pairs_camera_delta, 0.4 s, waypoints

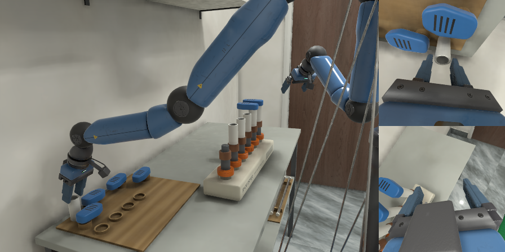R 486 -173 1403, -10 50 86, 98 -10 17, 94. L -370 218 960, -29 87 40, -42 26 -87, 41. Base. Camera 542, -5 -96 -27

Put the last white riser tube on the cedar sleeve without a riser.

R: position x=+0 y=+0 z=+0 | L: position x=+1 y=+22 z=+6 | base forward=+0 left=+0 turn_left=+0.0
